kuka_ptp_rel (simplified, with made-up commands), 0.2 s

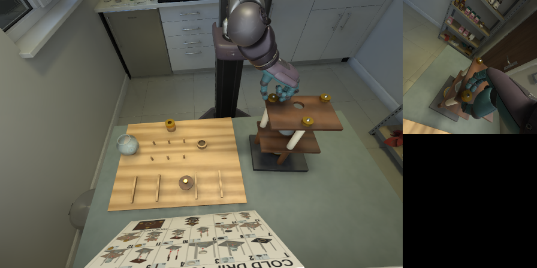R joints 13 33 5 78 35 75 -106, 565 23 279, 0 0 -100, 8 100 0, 31, tips 15 24 124, 24 70 125, 6 70 125, -10 40 66, -21 39 60. Torso joints 762. Base. Camera 957 -191 662, -58 -2 -82, 5 100 -5

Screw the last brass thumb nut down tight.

PTP_REL {A1 0.11, A2 0.04, A3 0.15, A4 -0.03, A5 0.00, A6 0.29, A7 -0.33}
GRIP(31.3)
